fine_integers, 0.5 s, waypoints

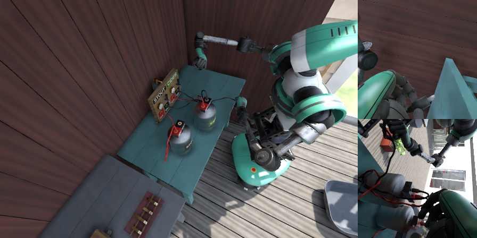R 555 -307 1102, 55 51 -66, -68 74 0, 14, tips 17 27 106, 17 68 108, 6 43 74, -10 40 66, -22 40 59. L 272 -175 875, 33 -70 -63, 58 68 -45, 3, tips 18 -35 105, 19 -59 107, 6 -45 63, -10 -43 56, -22 -42 51. Base. Camera 581 677 1898, 10 -58 -81, -99 -1 -11
55456,-30747,110166,-8461,21632,3807,1366,1712,2681,10584,1713,6762,10785,638,4331,7424,-982,3989,6593,-2166,3952,5914,27179,-17542,87468,6167,23459,-8862,251,1833,-3465,10533,1852,-5906,10745,617,-4525,6277,-995,-4314,5582,-2170,-4169,5128,0,0,0

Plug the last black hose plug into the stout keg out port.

55451,-30749,110175,-8462,21635,3804,1369,1698,2620,10573,1703,6757,10777,638,4324,7384,-986,3980,6593,-2144,3955,5921,38258,-13440,104316,7495,20623,-5632,0,2096,-5729,9099,2350,-3597,9099,619,-4457,6254,-1027,-4262,5597,-2104,-4094,5182,-21,-3,0
